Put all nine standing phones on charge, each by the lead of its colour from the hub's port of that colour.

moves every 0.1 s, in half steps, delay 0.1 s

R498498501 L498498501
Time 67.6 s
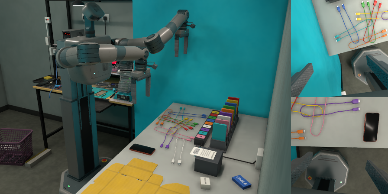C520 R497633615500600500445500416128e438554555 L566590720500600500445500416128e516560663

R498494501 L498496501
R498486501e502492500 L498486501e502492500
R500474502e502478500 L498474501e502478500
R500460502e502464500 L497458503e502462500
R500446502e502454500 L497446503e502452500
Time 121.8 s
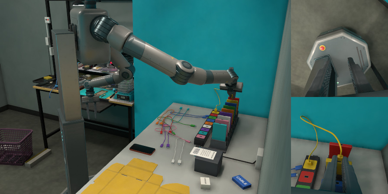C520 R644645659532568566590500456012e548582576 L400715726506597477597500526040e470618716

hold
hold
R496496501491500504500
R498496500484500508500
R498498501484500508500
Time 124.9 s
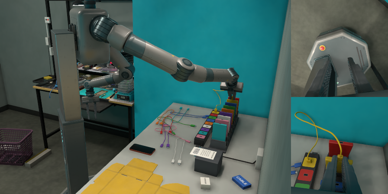C520 R645648660530573561590500456012e550580583 L400715726506597477597500526040e470618716

hold
hold
hold
R496496501500500500500
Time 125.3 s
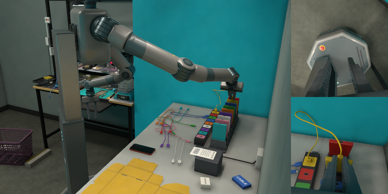C520 R644648660529574560590500456012e550580582 L400715726506597477597500526040e470618716

hold
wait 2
R496496501500500500510
hold
hold
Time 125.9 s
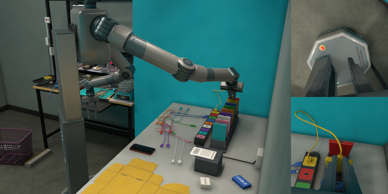C520 R644648660529574560590500456021e550580582 L400715726506597477597500526040e470618716

hold
R495490495
R488476483
R478458464
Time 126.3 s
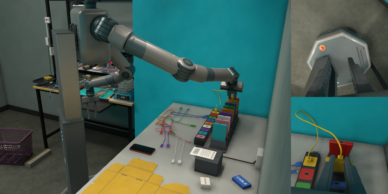C520 R644648660529574560590500456022e550580582 L400715726506597477597500526040e470618716

R464436442498502501500
R451430422493510502500
R435448410486524509500e475472383
R422474405478538515500e469480396
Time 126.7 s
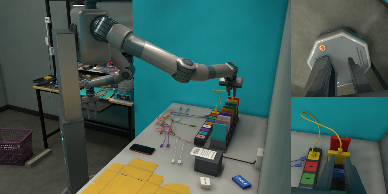C520 R639638649531576557588500453022e548577567 L400715726506597477597500526040e470618716

R412502405472552522500
R406522403469564527500
R400538402470572532500
R394544403474578533500
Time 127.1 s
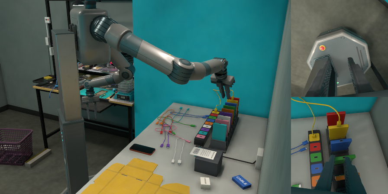C520 R624639633534587534570500428022e543573550 L400715726506597477597500526040e470618716

R389546406480582530500
R384544409487584528500
R385540413492584527500
R384538417493584527500
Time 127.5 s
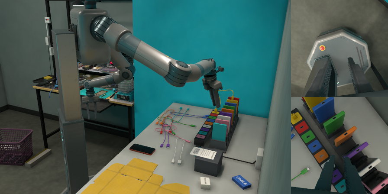C520 R606646617529595510529501404022e538574543 L400715726506597477597500526040e470618716

R387536422496582534500
R390534426501582539500e474504469
R395532432508578545500e472498462
R398532437514576546500e466494455
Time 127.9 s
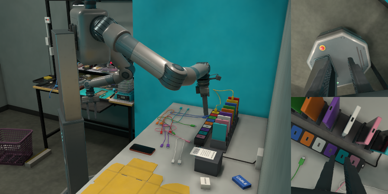C520 R588653604512599499481501402022e532576536 L400715726506597477597500526040e470618716

R399538439519574548500
R404550444522570544500
R424572457521556534500
R449590471515540522500
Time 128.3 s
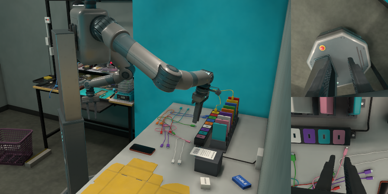C520 R572660594487599510442501418022e525575527 L400715726506597477597500526040e470618716

R472590487509522513500
R486574497
R494544501
R496520499
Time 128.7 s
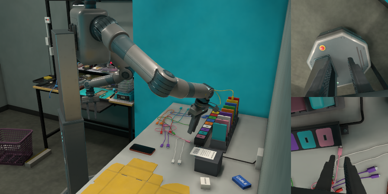C520 R567675591481596518432500427022e520580526 L400715726506597477597500526040e470618717

hold
hold
hold
hold
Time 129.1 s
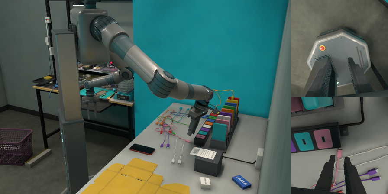C520 R567676591481596518432500427022e520581526 L400715726506597477597500526040e470618717

hold
hold
R500496502
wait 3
R492516506
R485536513
R479556518498498500500
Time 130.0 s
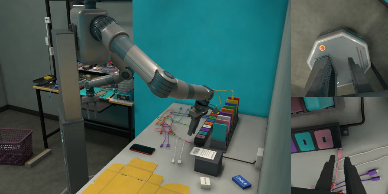C520 R567677591481596518432500427022e520582527 L400715726506597477597500526040e470618717

R479564518
R482560514
R488550507500498498500
R495530503
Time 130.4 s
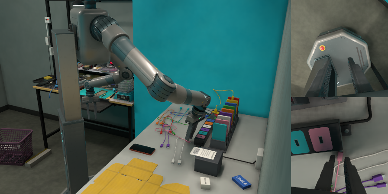C520 R564687594481597517432499426022e519587530 L400715726506597477597500526040e470618717

hold
R498504501500500500500
hold
hold
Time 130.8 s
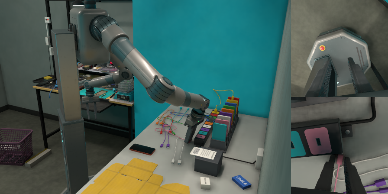C520 R564690594481597517433500426022e519589531 L400715726506597477597500526040e470618716

R498504501500500500478
hold
hold
hold
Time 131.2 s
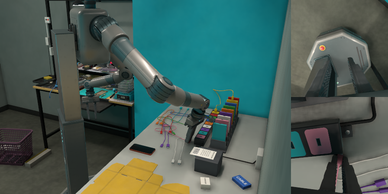C520 R564690594481597517433500426012e519589532 L400715726506597477597500526040e470618716

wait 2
R493472502
R488440505
R486404507501498502500
R480386507503496505500e508442465
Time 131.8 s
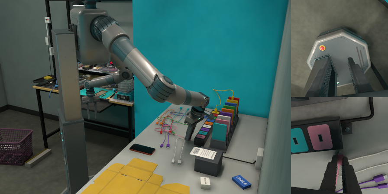C520 R563685595481597517433500426012e519588530 L400715726506597477597500526040e470618716

R477374511506496508500
R472368514508496508500
R469364517508494510500
R465362518509492513500
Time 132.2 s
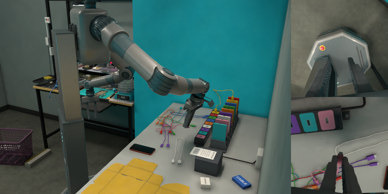C520 R560664597478595520434501424012e520577523 L400715726506597477597500526040e470618717

R459362523509492513500
R459362525511492513500
R456364531511492515500
R457364533511492515500
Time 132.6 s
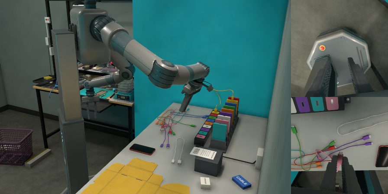C520 R554641600471593524438501422012e520568519 L400715726506597477597500526040e470618717

R456366539511494515500
R457366541511494515500
R458368546511494515500
R460368548511496515500
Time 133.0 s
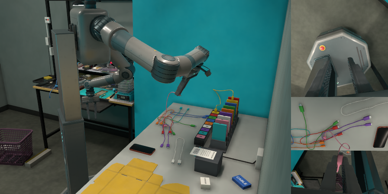C520 R547619606462588528441500419012e522562518 L400715726506597477597500526040e470618717

R461368550509496514500
R463370553509498514500
R463370553509498514500
R465370553511498515500
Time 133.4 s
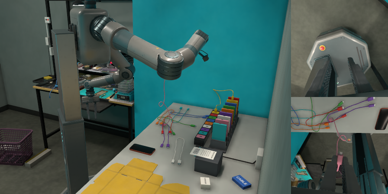C520 R541597615455583532442500418012e527560522 L400715726506597477597500526040e470618717

R466368549511498515500
R467366545511498515500
R467364535509500514500
R468364521509500514500
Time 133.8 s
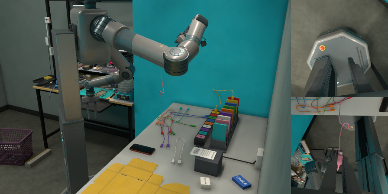C520 R536575623448578536443500418012e534557529 L400715726506597477597500526040e470618716

R466366504509502513500
R464372489511502513500
R460390470509504513500
R458408453509504514500
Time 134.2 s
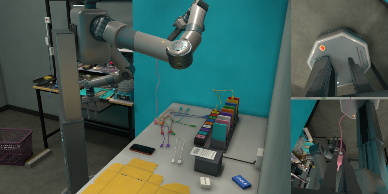C520 R531553623443572541442500419012e538551531 L400715726506597477597500526040e470618716

R454434435509504513500
R451458420509504513500
R449482405508504510500
R445500394506504510500
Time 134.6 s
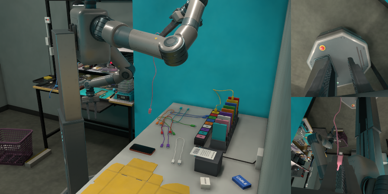C520 R524542612440565546440501420012e530545521 L400715726506597477597500526040e470618716

R445512388504504507500
R443516388504504507500e333380398
R443516386503502505500e331368423
R442518381503502505500
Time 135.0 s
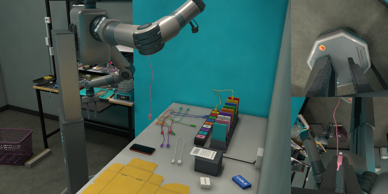C520 R515544593438560550438500422012e505530501 L400715726506597478597500526040e470618717

R443518377501500502500
R443520375501498502500
R445522376
R449526377498494500500
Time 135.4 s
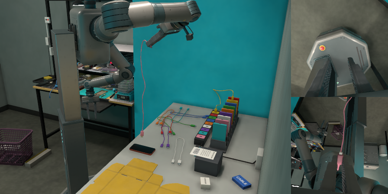C520 R506548572437558552437501422012e478510494 L400715726506597477597500526040e470618717

R453536380498492500500
R457544381496490499500e437492495
R461560386497488497500e455490499
R466572391495486495500e474474506
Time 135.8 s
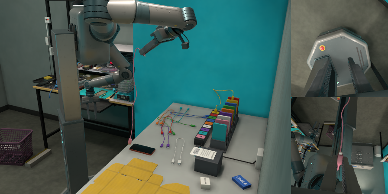C520 R498554551436558550439501421012e463504493 L400715726506597477597500526040e470618717

R473588397493484494500e499454514
R480598403492482492500e516466512
R485608408492480492500
R490616411490476489500
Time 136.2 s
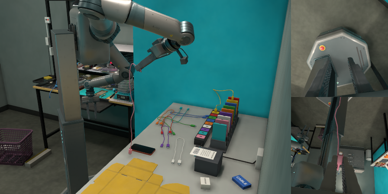C520 R494569534433561543446501416012e460498494 L400715726506597477597500526040e470618717

R495622417491474487500
R500628422491474486500
R503630427492472484500
R504630431490470481500e533544491
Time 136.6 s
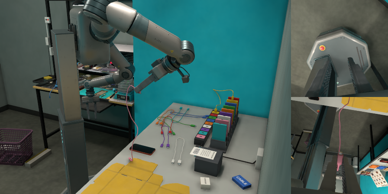C520 R494590520432566532458501409012e464502493 L400715726506597477597500526040e470618717

R508630434491466477500
R509630436492466475500
R509630436492464473500
R509632436494462474500
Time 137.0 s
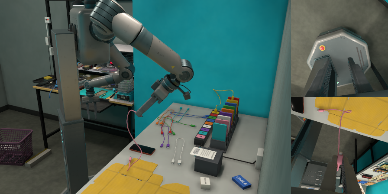C520 R495612508436575517475501403012e470509492 L400715726506597477597500526040e470618717

R511632439494460472500
R510632441497460470500e523532499
R512630443499460469500e521534499
R512630443499458469500e525538500
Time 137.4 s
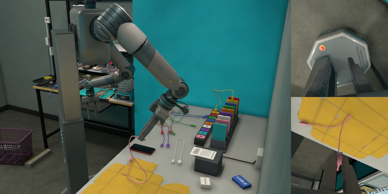C520 R497635498447585502498501400012e476514492 L400715726506597477597500526040e470618717

R513630447501458469500
R512630449503456470500
R511630455505456472500
R510628459506456477500
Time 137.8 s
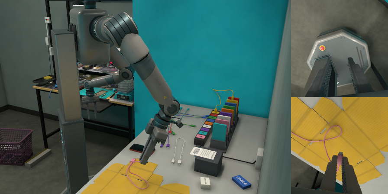C520 R500658489462592492523501403012e481521492 L400715726506597477597500526040e470618717

R509624463505458481500
R508614467506458485500
R507596473503464488500
R503578478502470492500
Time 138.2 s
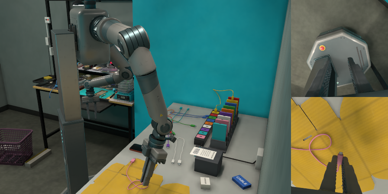C520 R501679482475596488546501411012e492532495 L400715726506597477597500526040e470618717

R499556485501478496500
R498538489500486498500
R498520493
hold
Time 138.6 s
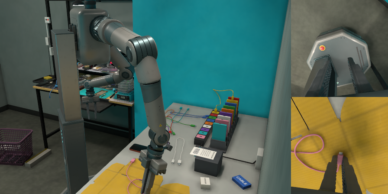C520 R502689480479597486557500418012e499540498 L400715726506597477597500526040e470618717

R498500500498498500500
hold
hold
hold
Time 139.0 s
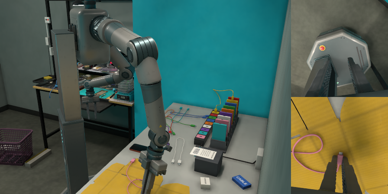C520 R502690479479597485558500418012e499542499 L400715726506597477597500526040e470618717

hold
R498500501500500500513
hold
hold
hold
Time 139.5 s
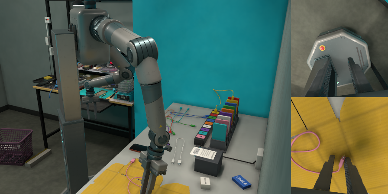C520 R502690479479597485558500418025e499542499 L400715726506597477597500526040e470618717

R499490504
R504468507
R511436515502500499500
R519404531503502495500
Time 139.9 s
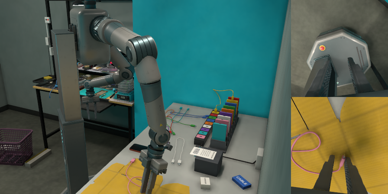C520 R503687480479597485558500418025e498540498 L400715726506597477597500526040e470618717

R523386557510502486500
R526392597519504474500
R528410630526506461500
R526432648532508454500e412438483
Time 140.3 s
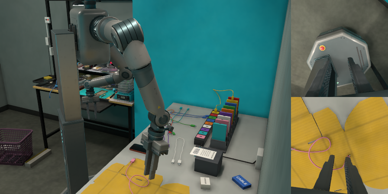C520 R507670490488599491556499417025e486526493 L400715726506597477597500526040e470618717

R524446656532508450500
R523456664532504454500e411496485
R521462670530500460500e427520489
R524466674523492473500e461530491
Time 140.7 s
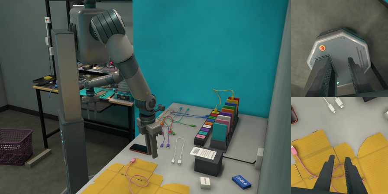C520 R512661516515599508554498416025e470518491 L400715726506597477597500526040e470617717

R530470674514486483500e507544498
R535476671502478499500e567550506
R539482666493472511500e617556518
R540488658482466522500
